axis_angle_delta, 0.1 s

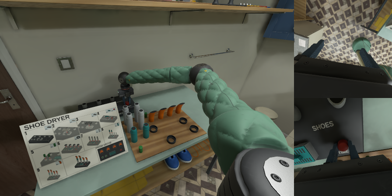R 895 -400 89, 0 0 -100, -17 -99 0, 30. L 527 694 540, 0 0 -100, 0 -100 0, 110. Base. Head -35 33. Camera 132 -49 664, 68 -49 -54, -58 -81 1

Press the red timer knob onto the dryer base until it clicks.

right position: 0.0 0.0 -0.9; rotation: -0.25 0.97 -0.07 0.2; gripper: 2.0
left position: 0.0 0.0 0.0; rotation: 0.89 0.46 0.05 0.1
base: 0.0 0.0 0.0
head: 0.1 0.0
